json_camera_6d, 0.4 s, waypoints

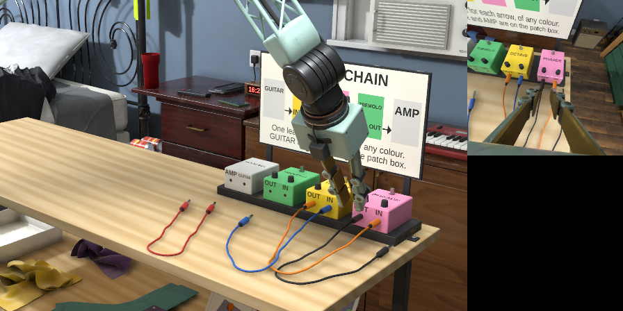R 248 87 1512, 30 70 64, 79 20 -59, 28. Camera 640, 1 -96 -29
{"arm": {"position": [0.248, 0.087, 1.512], "rotation": [0.539, -0.684, 0.491, 0.785, 0.198, -0.586], "gripper": 0.028}}

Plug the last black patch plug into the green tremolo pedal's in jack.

{"arm": {"position": [0.301, 0.108, 1.467], "rotation": [0.527, -0.697, 0.487, 0.789, 0.187, -0.585], "gripper": 0.028}}
